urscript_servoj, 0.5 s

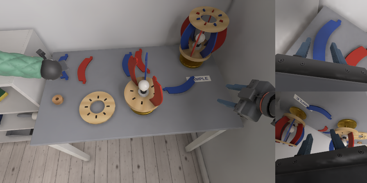R joints 25 27 -28 100 58 -70 -66, 813 -117 228, 34 60 -72, -91 3 -41, 49. L joints 37 68 -80 99 14 -71 -59, 636 641 41, 35 61 -71, 87 -49 0, 55. Torso joints 886. Base. Camera 425 -6 697, 42 28 -86, 55 -84 0
servoj([0.4446, 0.4725, -0.4831, 1.7474, 1.0051, -1.2269, -1.1456]) # right
rq_move(141) # right
servoj([0.6494, 1.1872, -1.3892, 1.7209, 0.2498, -1.2446, -1.0366]) # left
rq_move(128) # left
set_torso([0.886])
set_base([0.000, 0.000, 0.0000])

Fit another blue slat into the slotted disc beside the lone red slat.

servoj([0.6337, 1.1584, -1.3902, 1.6665, 0.2316, -1.2179, -1.0174]) # left
set_base([0.000, 0.000, -0.0001])
